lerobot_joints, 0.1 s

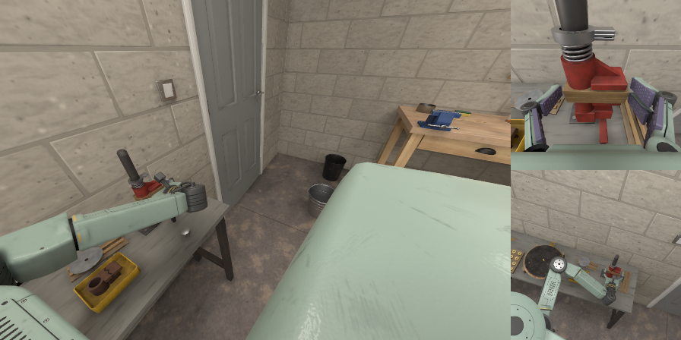R joints -22 104 103 120 150 98 -112, 795 -208 172, 93 16 -34, 17 -98 0, 106. Torso joints 603. Base. Camera 209 -70 609, 49 -65 -58, -80 -61 0
{"j1.pos": -21.8, "j2.pos": 104.2, "j3.pos": 102.6, "j4.pos": 119.7, "j5.pos": 149.8, "j6.pos": 97.7, "j7.pos": -112.3, "grip.pos": 89, "t1.pos": 602.7, "forward.pos": 0.0, "left.pos": 0.0, "turn_left.pos": 0.0}

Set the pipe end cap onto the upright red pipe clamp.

{"j1.pos": -20.0, "j2.pos": 106.6, "j3.pos": 103.3, "j4.pos": 123.7, "j5.pos": 145.5, "j6.pos": 100.7, "j7.pos": -116.3, "grip.pos": 88, "t1.pos": 603.6, "forward.pos": 0.0, "left.pos": 0.0, "turn_left.pos": 0.0}
